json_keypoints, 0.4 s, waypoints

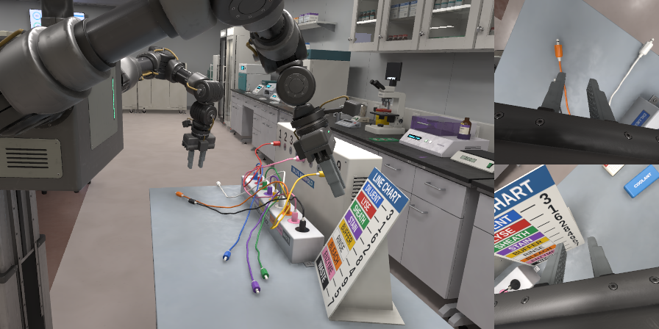R 614 -174 292, 44 -16 -88, -34 -94 0, 32. L 305 560 132, -14 20 -97, 88 48 -2, 32. Base. Camera 373 -883 519, 8 96 -25, 100 -8 5
{"right": {"points": [560.6, -154.5, 397.3, 622.6, -149.4, 291.5, 605.0, -198.6, 291.7]}, "left": {"points": [321.7, 535.2, 248.6, 328.4, 572.1, 131.7, 282.5, 547.2, 132.8]}, "base": [0.0, 0.0, 0.000]}

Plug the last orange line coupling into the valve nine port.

{"right": {"points": [560.8, -154.5, 397.3, 622.8, -149.4, 291.4, 605.2, -198.5, 291.6]}, "left": {"points": [280.4, 535.1, 161.0, 273.2, 579.7, 46.8, 235.7, 543.3, 46.9]}}
